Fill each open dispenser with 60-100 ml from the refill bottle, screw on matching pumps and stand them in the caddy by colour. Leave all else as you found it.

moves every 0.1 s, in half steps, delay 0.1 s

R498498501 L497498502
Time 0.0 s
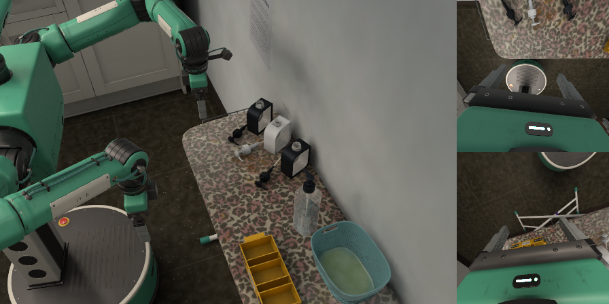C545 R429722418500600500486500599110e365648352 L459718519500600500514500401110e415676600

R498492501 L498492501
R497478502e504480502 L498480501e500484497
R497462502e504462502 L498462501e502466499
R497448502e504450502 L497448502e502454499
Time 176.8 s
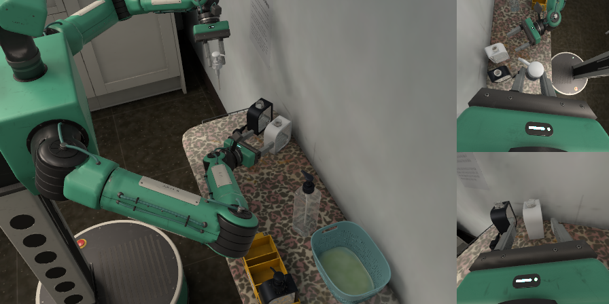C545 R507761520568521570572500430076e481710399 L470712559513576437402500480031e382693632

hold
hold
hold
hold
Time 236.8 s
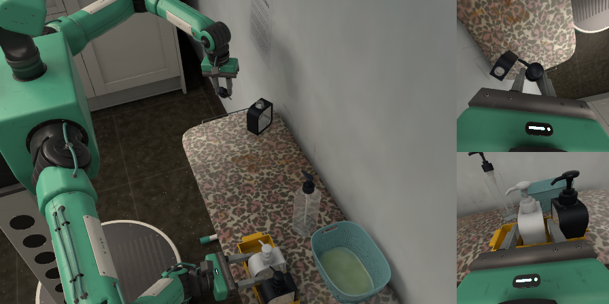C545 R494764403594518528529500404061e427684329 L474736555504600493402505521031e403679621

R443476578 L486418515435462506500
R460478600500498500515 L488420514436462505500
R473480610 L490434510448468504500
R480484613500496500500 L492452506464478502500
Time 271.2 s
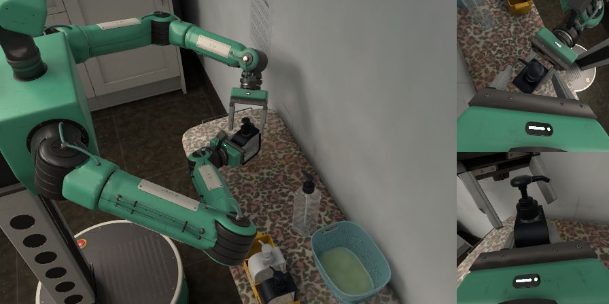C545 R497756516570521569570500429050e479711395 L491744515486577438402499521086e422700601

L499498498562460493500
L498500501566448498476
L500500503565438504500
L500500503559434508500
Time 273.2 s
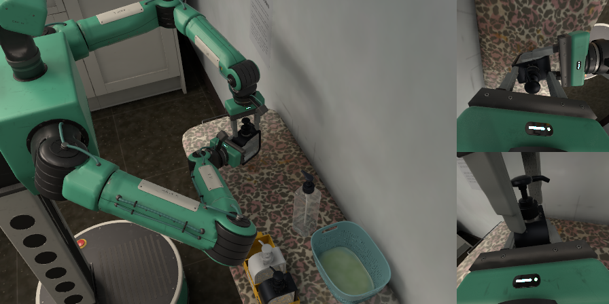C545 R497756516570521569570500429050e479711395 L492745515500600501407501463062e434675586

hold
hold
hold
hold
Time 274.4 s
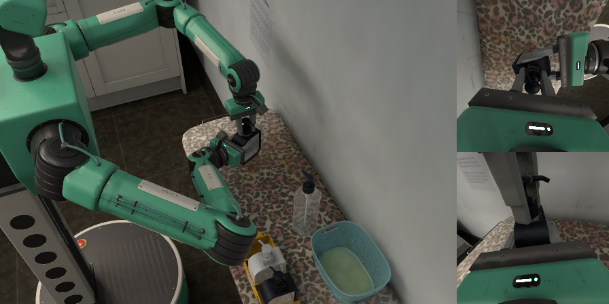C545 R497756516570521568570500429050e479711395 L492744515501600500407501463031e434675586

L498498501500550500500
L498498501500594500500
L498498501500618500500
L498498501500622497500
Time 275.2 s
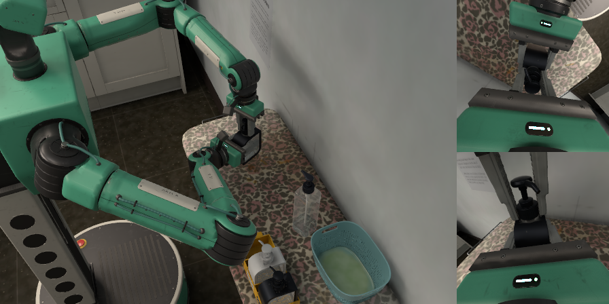C545 R497756516570520568570500428050e479711395 L492745515500600500443500582031e434676586

L500498500500622497500
L500498500500622497500
L500498500500624497500
L500498500500624497500
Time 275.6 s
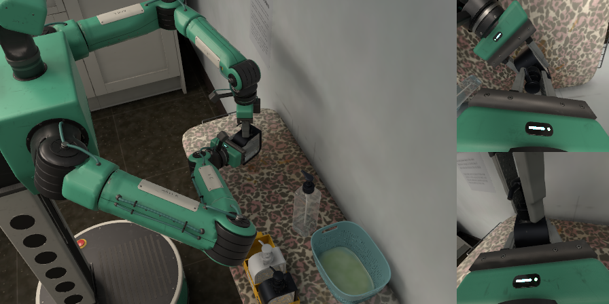C545 R497756516570520568570500428050e479711395 L492745515499600500516500599031e434677587

L500498500499624496500
L499498498499622496500e502498496
L500498497499622496500
L500498497499624496500
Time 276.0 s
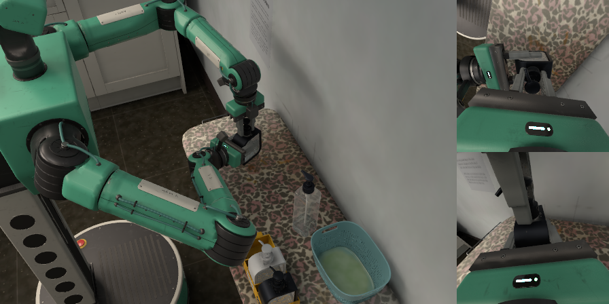C545 R497756516570520568570500428050e479711395 L492745516499600501592500539031e434677586

L500498497498624497500
L499498498498624497500
L499498498498622497500
L498498497498622497500
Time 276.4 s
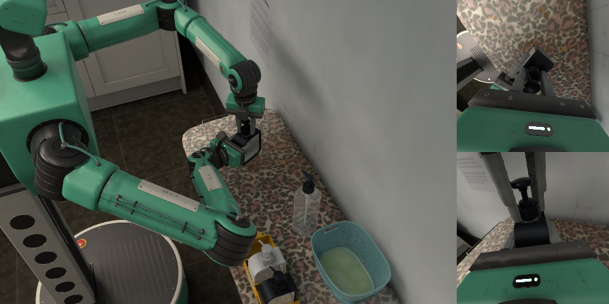C545 R497756516570520568570499428050e479711395 L492745516499600501593501463031e434677586

L498498497498624497500
L498498497499624498500
L498498497499624498500e502498499
L499498498499616498540
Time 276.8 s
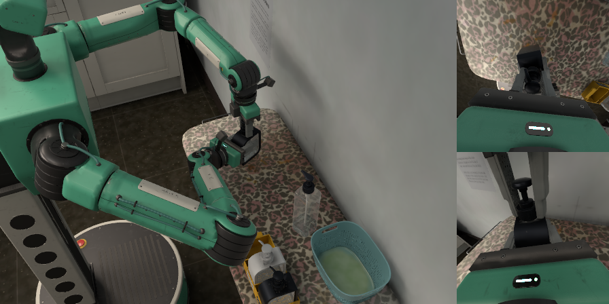C545 R497756516570520568570499429050e479711395 L492745515500600501519502402031e434677586

L499498498497574500540
L497498500499528498540
L497498502499504498521
hold
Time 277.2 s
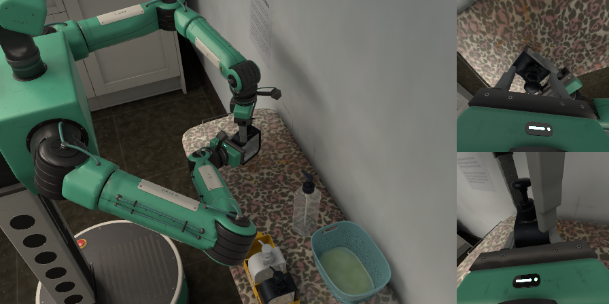C545 R497756516570521569570500429050e479711395 L492745515500600501475501403084e434677586

hold
L497498500500492500500
L497498500500452500500
L497498500500408500500
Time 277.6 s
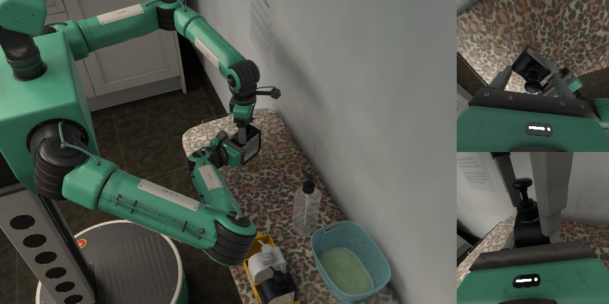C545 R497756516570521569570500429050e479711395 L492745515501600500477501403088e434677587

L497498500500384500500
L498498501500380500500
L498498501500380500500
L497498500500380500500e502498499
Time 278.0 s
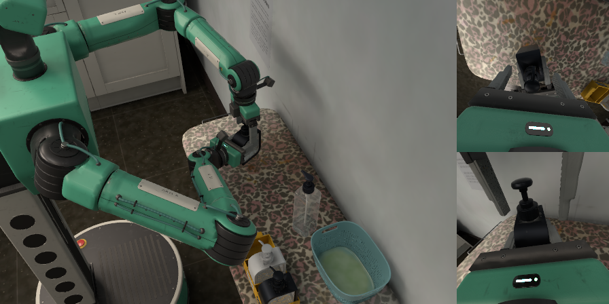C545 R497756516570521569570500429050e479711395 L492745515500600501550500413088e434677587

L497498500499380498500
L498498501499380498500
L498500501500380500500
L497498500500378500500
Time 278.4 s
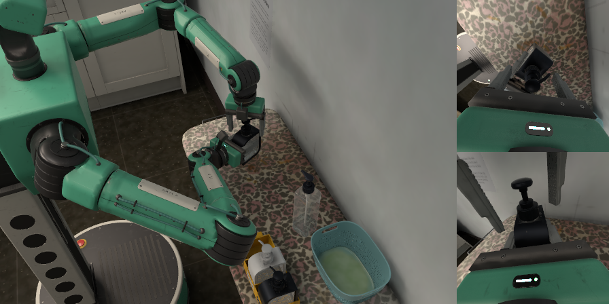C545 R497756516570521569570500429050e479711395 L492745515501600500600499493088e434677587

L497498500500378500500
L497498502499380498500e502498499
L497498502500380500500
L497498500500380500500
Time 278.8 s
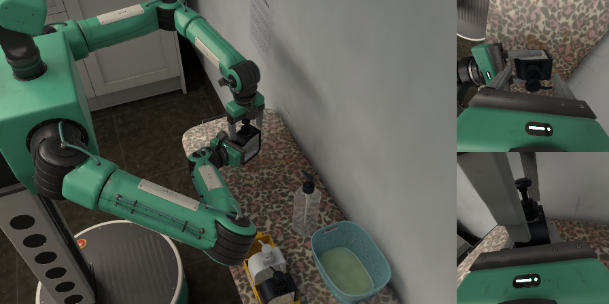C545 R497756516570521569570500429050e479711395 L492745515501600501569499572088e434676587

L499498498500380500500
L498498501499380498476
L498498501500380500500
L496498501500388500500e500494497
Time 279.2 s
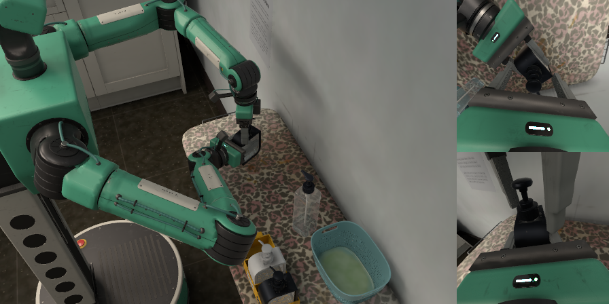C545 R497756516570521569570500429050e479711395 L492745515501600500489500599078e434677587

L497498500500428500500
hold
hold
hold
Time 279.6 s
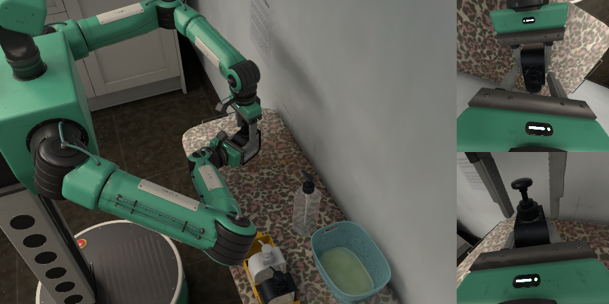C545 R497756516570521569570500429050e479711395 L492745515500600500449500586064e434676586

hold
hold
hold
L497498500500500500460
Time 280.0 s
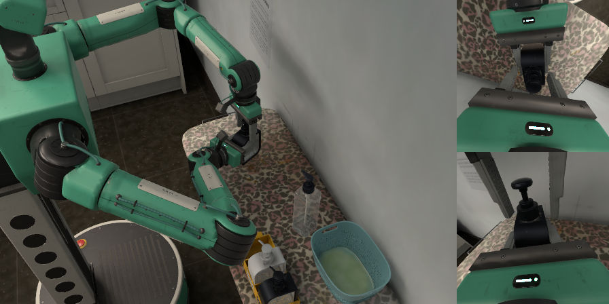C545 R497756516570521569570500429050e479711395 L492745515500600500449500586064e434676586

L497498500500500500460
L498498501500500500460
L497498500500500500467
L497498500500510497500
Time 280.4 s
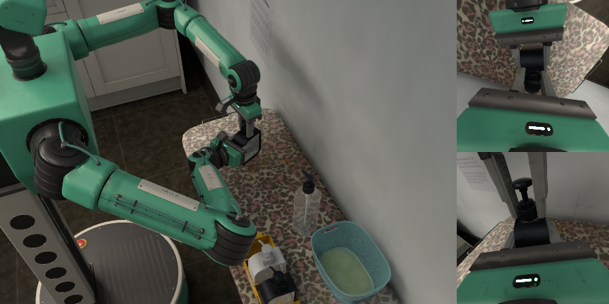C545 R497756516570521568570500428050e479711395 L492745515500600500449500586031e434676586

L497498500499550498500
L497498500500592500500
L500498500500612500500
L499498498499616498500
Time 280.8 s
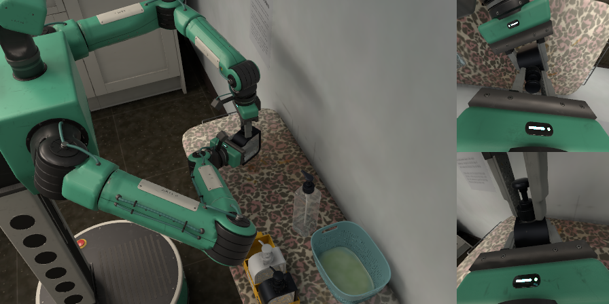C545 R497756516570521568570500428050e479711395 L492745515500600500481500598031e434676587

L499498498499616498500
L497498500500616497500
L500498500500616497500
L500500500500618497500
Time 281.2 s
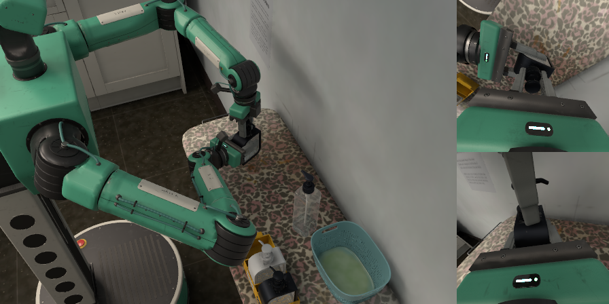C545 R497755516570520569570500428050e479711395 L492745515500600500560500580031e434677587

L500500500500618497500
L497498500500616497500
L498498501500616497500
L500498500500616497500
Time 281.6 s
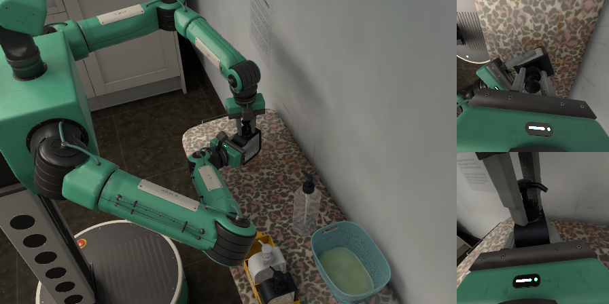C545 R497755516570520568570500428050e479711395 L492745515500600500600500508031e434678587

L500500500500616497500
L500500500500616497500e502498499
L499498498499616496500
L499498498499616496500
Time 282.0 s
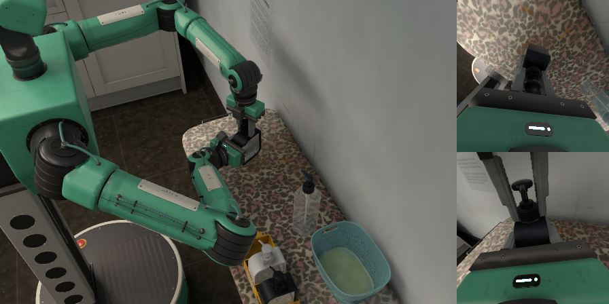C545 R497756516570520568570500428050e479711395 L492746515499600501572501431031e434678586

L499498498498616497500
L500498500499610498500
L500498500498582497500
L499498498498554497500
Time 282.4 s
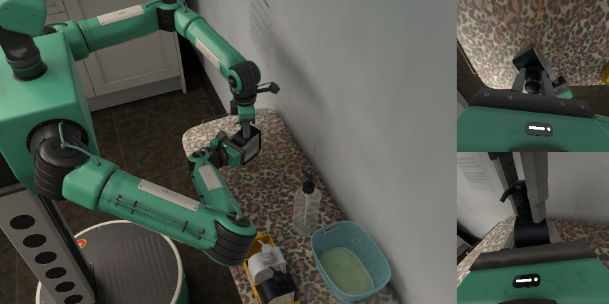C545 R497756516570520568570499428050e479711395 L492746515499600501499501400031e434678586

L499498498498540497500
L499498498499538498500
L499498498499538498500
L499498498498536497500
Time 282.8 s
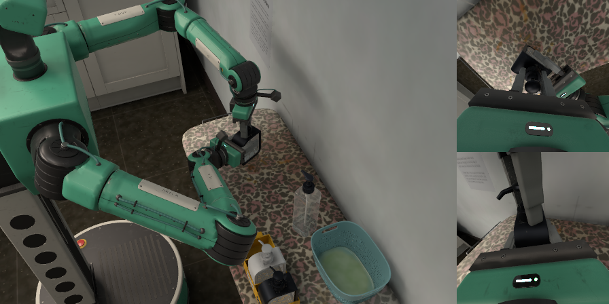C545 R497756516570521568569499428050e479711395 L492746515499600501465501406031e434678586

L499498498498528497500
L499498498498520497500
R498498501500498500500 L497498502500498500500
hold
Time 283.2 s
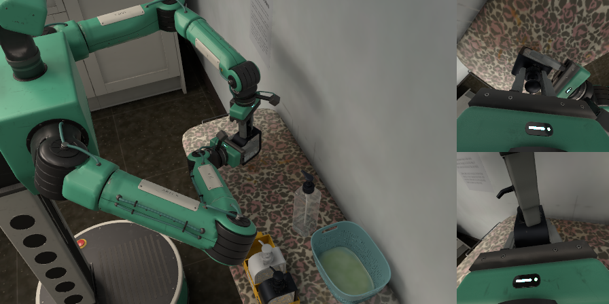C545 R497756516572521567568500427050e479711396 L492746515501600501449501414031e434678587

L497498500
R499498498
R497498500499502498500
hold
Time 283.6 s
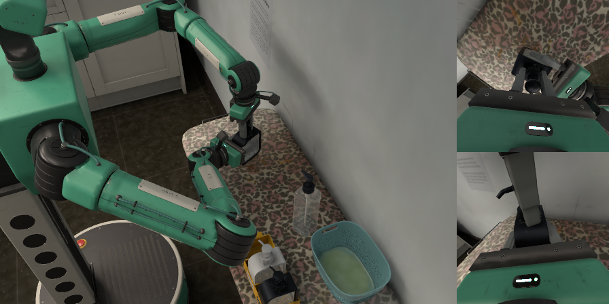C545 R497756516570521568570500428050e479711395 L492746515501600501451501413031e434678587

hold
hold
hold
hold
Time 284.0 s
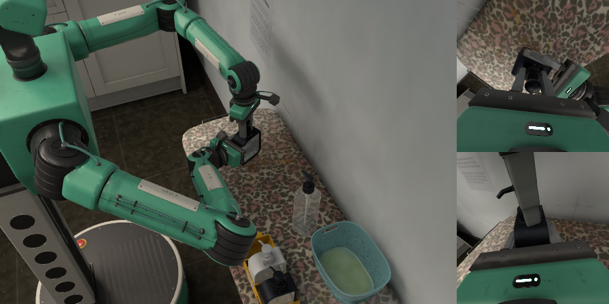C545 R497756516570521568569500428050e479711395 L492746515500600501451501413031e434678587

R500496500498502497500
hold
hold
R498498501
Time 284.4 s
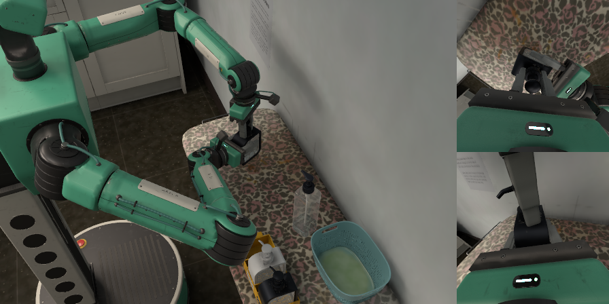C545 R497756516571521568569500428050e479711395 L492746515501600500451501413031e434678587

hold
hold
hold
hold
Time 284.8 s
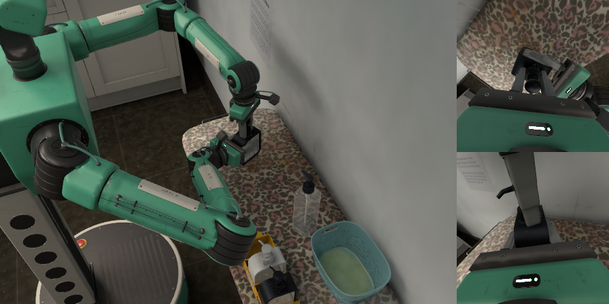C545 R497756516571521568569500428050e479711395 L492746515501600500451501413031e434678587

hold
L497498500501498502531
hold
hold
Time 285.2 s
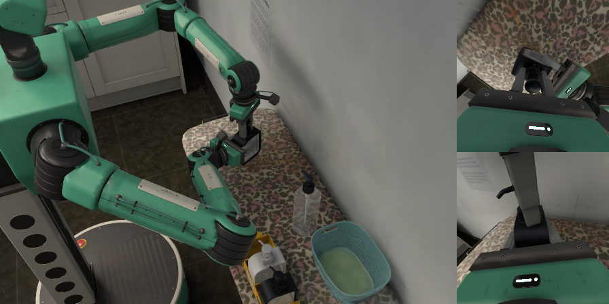C545 R497756516571521567569499428050e479711396 L492746515501600500451501413050e434678587

hold
hold
L498488501
R497498500501500502500 L498474501
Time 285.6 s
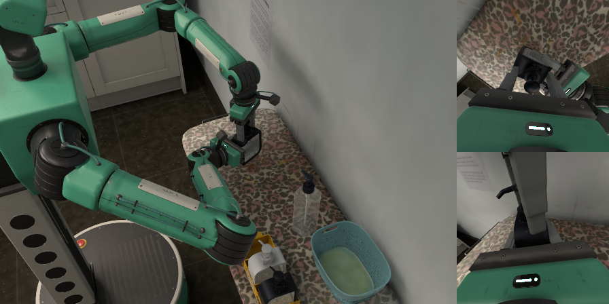C545 R497756516571521567569499427050e479711396 L492746515500600501452501413062e434678586

L497448502
L496422501
L483416518
L461434544
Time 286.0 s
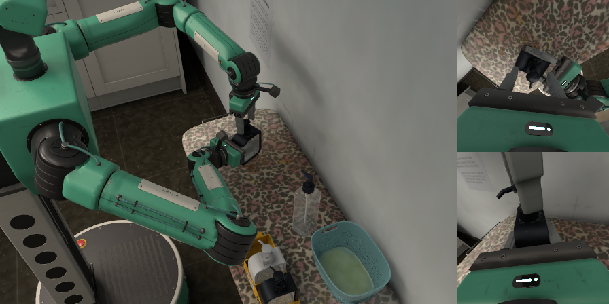C545 R497756516571521567569500427050e479711395 L492736515500600501452501412062e434673587

R497496492 L443458570
R494496479500504500500 L434476582
R490494453502510499500 L431486582
R485492424502518499500 L433490578
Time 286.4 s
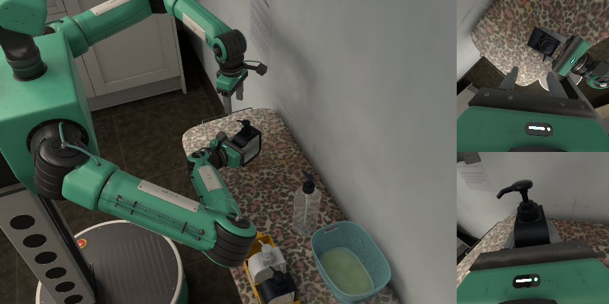C545 R497755514572521566568500427050e478711394 L481726527500600501452501412062e425668600

R482490403500522500500e476500441 L444492562e446494558
R482490396500524500500e472498436 L461492544
R482490393502524499500e468496434 L478496524
R484490392502524499500e465494434
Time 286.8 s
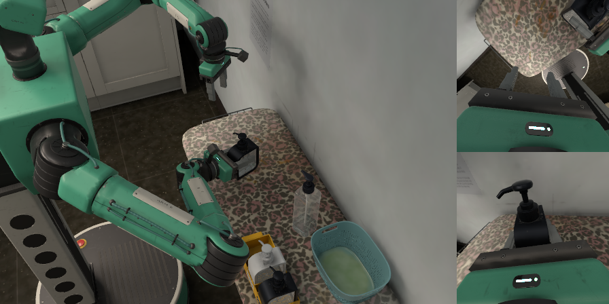C545 R493754495580521556557499418050e473711381 L470724541500600500452501412062e413667613

R483490390500524500500e462490433
R481492392500524500500e460490433
R481492394502524499500e459488438
R482492399502524499500
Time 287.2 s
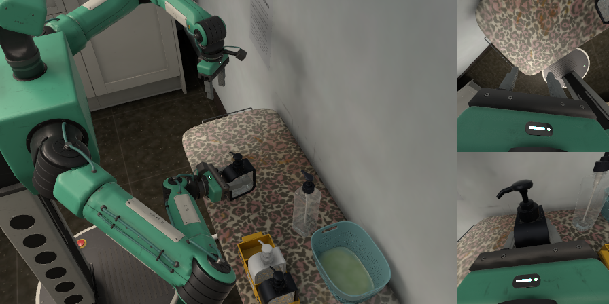C545 R490753472589521541543499409050e466710367 L469724542500600501452501412062e412667614

R485492416500520500500
R487494442500514500500
R493494470 L498498501
R497498490
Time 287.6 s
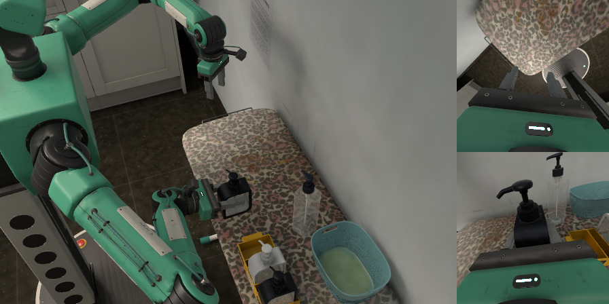C545 R487751455593521529530500405050e458707356 L469724541500600501452501412062e412667614

R499498498500502500500
hold
hold
hold
